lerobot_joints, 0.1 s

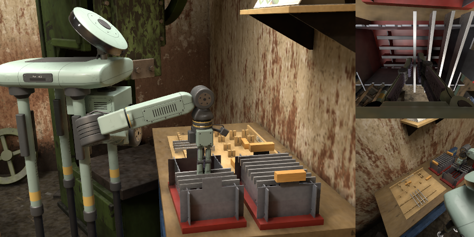R joints 92 106 -70 108 -68 103 1, 584 -241 138, 0 0 -100, 36 -93 0, 12. Torso joints 611. Base. Camera 775 -1408 630, -22 94 -26, 98 22 -3
{"j1.pos": 91.7, "j2.pos": 106.4, "j3.pos": -70.3, "j4.pos": 108.4, "j5.pos": -67.6, "j6.pos": 102.6, "j7.pos": 0.9, "grip.pos": 10, "t1.pos": 610.8, "forward.pos": 0.0, "left.pos": 0.0, "turn_left.pos": 0.0}

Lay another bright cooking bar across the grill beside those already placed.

{"j1.pos": 91.6, "j2.pos": 106.4, "j3.pos": -70.3, "j4.pos": 108.4, "j5.pos": -67.6, "j6.pos": 102.6, "j7.pos": 0.9, "grip.pos": 17, "t1.pos": 610.8, "forward.pos": -0.2, "left.pos": -0.2, "turn_left.pos": 0.0}
